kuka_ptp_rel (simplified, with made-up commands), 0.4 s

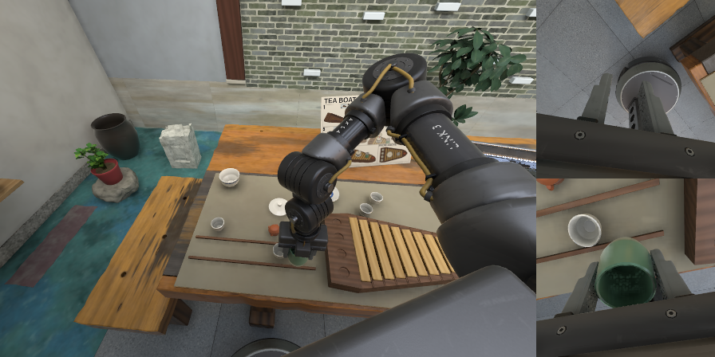R joints 98 22 -119 138 -66 -15 45, 341 -182 101, 0 0 -100, -40 -92 0, 57. L joints 137 62 -133 125 -78 17 -20, 400 431 260, 0 -1 -100, 24 -97 1, 32. Torso joints 744. Base. Head -18 46. Camera 126 -24 660, 66 -22 -72, -32 -95 0

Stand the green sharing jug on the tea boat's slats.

R: PTP_REL {A1 2.65, A2 18.47, A3 -2.44, A4 -1.43, A5 -0.44, A6 1.91, A7 -19.74}
R: GRIP(50.0)
L: PTP_REL {A1 0.22, A2 0.16, A3 -0.01, A4 0.03, A5 -0.16, A6 0.11, A7 -0.13}
SET_torso({t1 -0.9})
